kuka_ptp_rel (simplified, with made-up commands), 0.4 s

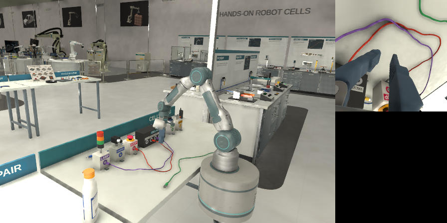R joints 17 26 111 18 52 -45, 498 -80 87, -5 26 -96, -28 92 27, 27. Torso joints 227. Base. Camera -143 1298 736, 38 -88 -27, -91 -41 4

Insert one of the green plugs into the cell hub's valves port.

PTP_REL {A1 -10.05, A2 -3.78, A3 7.18, A4 -0.62, A5 -1.08, A6 -6.00}
